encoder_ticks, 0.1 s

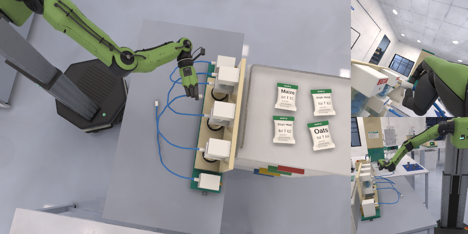R joints -19 65 69 -110 129, 133 -760 336, -48 -58 -66, -56 -37 74, 2, tips 18 34 106, 19 58 108, 7 45 62, -11 44 56. Torso joints 879. Base. Camera -209 -884 1533, 19 13 -97, 54 -84 -1
1835,2793,2829,799,3511,2,18,34,106,19,58,108,7,45,62,-11,44,56,879,0,0,2048

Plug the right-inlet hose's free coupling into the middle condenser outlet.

1854,2793,2833,799,3502,0,20,55,93,23,36,92,7,45,62,-11,44,55,879,0,0,2048
